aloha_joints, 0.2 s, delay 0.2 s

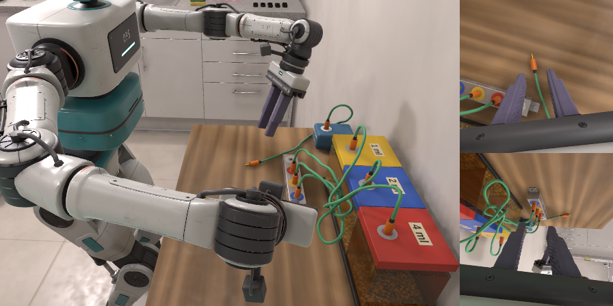R joints 91 66 -90 53 -35 89 -88, 535 -402 177, 21 79 -57, -97 26 0, 36. L joints 90 -6 -78 37 -80 103 -109, 513 -40 111, -30 -17 -94, -43 90 -3, 36. Torso joints 312. Base. Camera 482 -857 603, -7 81 -58, 100 9 1
[1.569, -0.099, -1.360, 0.651, -1.396, 1.795, -1.902, 0.28, 1.594, 1.159, -1.573, 0.928, -0.616, 1.557, -1.537, 0.28, 0.312, 0.000, 0.000, 0.000]

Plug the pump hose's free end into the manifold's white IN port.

[1.483, -0.128, -1.387, 0.652, -1.409, 1.738, -1.859, 0.28, 1.594, 1.158, -1.573, 0.927, -0.615, 1.557, -1.538, 0.28, 0.312, 0.000, 0.000, 0.000]
